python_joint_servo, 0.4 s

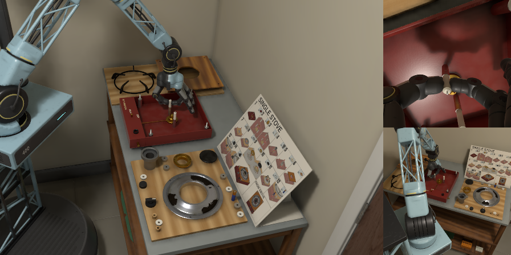R joints -70 42 -20 104 19 35 24, 447 547 73, 5 1 -100, 96 28 5, 6, tips 0 -16 156, 30 95 176, 0 13 159, -30 99 175. Torso joints 483. Base. Camera 999 -851 1247, -23 72 -65, 93 37 8
arm.servo_j([-1.228, 0.729, -0.342, 1.815, 0.331, 0.614, 0.417])
arm.gripper.move(0.006)
arm.move_thumb(0.000, -0.016, 0.156)
arm.move_index(0.030, 0.095, 0.176)
arm.move_middle(0.000, 0.013, 0.159)
arm.move_ring(-0.030, 0.099, 0.175)
torso.move(0.483)
base.move(0.000, 0.000, 0.000)

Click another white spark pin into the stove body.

arm.servo_j([-1.230, 0.724, -0.344, 1.817, 0.326, 0.619, 0.420])
arm.gripper.move(0.000)
arm.move_thumb(0.000, -0.014, 0.155)
arm.move_index(0.030, 0.094, 0.177)
arm.move_middle(0.000, 0.007, 0.157)
